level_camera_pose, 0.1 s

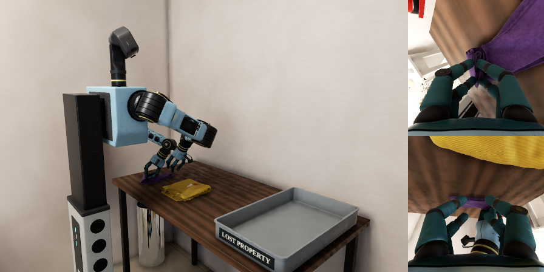R -172 466 1513, -41 87 29, -58 0 -82, 30, tips 18 -23 131, 19 23 131, -19 23 131, -19 -23 131. L -322 518 1537, -57 82 0, 82 57 0, 1, tips 19 7 131, 19 -10 132, -19 -6 132, -19 12 131. Base. Camera 562, 0 18 98, 100 0 0
R457616628459587529442500418030t500500500i500500500m500500500r500500500 L420630634443582500582557500001t500500500i500500500m500500500r500500500 B500500500

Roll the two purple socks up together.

R457616628459587529442500418029 L420629634447585501585553500000t500490495i500518491m500515492r500485494
